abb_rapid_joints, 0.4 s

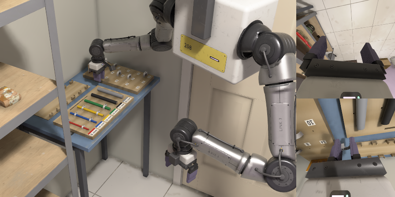R joints -37 28 49 85 45 -80 24, 71 -678 869, 0 -1 -100, 94 35 -1, 23. L joints 18 33 -64 124 31 -101 71, 275 111 932, 0 0 -100, 0 100 0, 94. Torso joints 525. Base. Camera 1010 741 1903, -55 -61 -57, -75 66 2
T_ROB_R: MoveAbsJ [-36.8,28.3,49.4,85.2,44.7,-80.5,24.2], vmax, fine, tool0;
T_ROB_R: g_MoveTo 23.1;
T_ROB_L: MoveAbsJ [17.8,32.6,-64.1,124.4,30.5,-100.6,71.0], vmax, fine, tool0;
T_ROB_L: g_MoveTo 94.0;
Set_torso [525.0];
Set_base [0.0,0.0,0.0];

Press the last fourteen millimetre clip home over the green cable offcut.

T_ROB_R: MoveAbsJ [-31.3,25.8,41.7,94.8,38.3,-85.5,35.5], vmax, fine, tool0;
T_ROB_R: g_MoveTo 0.1;
Set_base [0.0,0.1,0.0];
